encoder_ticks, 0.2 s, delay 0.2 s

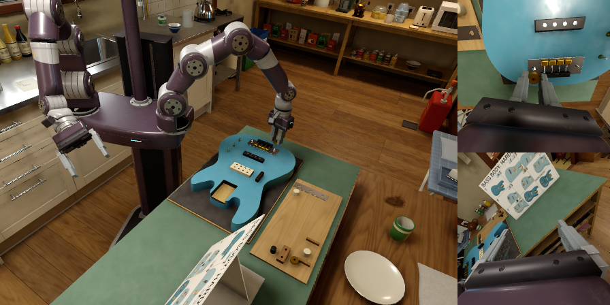R joints -18 -8 39 128 -50 -45 -136, 377 43 1090, 48 72 -49, 64 -68 -37, 94. L joints 110 28 20 91 0 40 37, -81 583 970, 0 0 -100, -55 -83 0, 24. Torso joints 740. Base. Camera 965 549 1684, -78 -12 -61, -20 98 6
1841,1960,2490,3499,1484,1536,499,94,3297,2372,2281,3088,2048,2500,2466,24,740,0,0,2048

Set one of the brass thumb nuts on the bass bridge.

1841,1960,2490,3499,1484,1535,499,94,3299,2380,2294,3091,2049,2471,2497,17,740,0,0,2048
